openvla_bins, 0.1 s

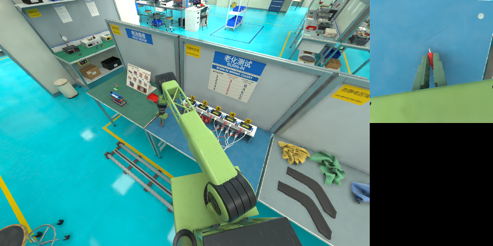R -255 21 1343, -11 91 39, -97 -18 14, 10. Base. Head -10 52. Camera 1088, 0 -62 -79

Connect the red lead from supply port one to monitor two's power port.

124 119 119 127 134 136 0 128 128 128 128 128
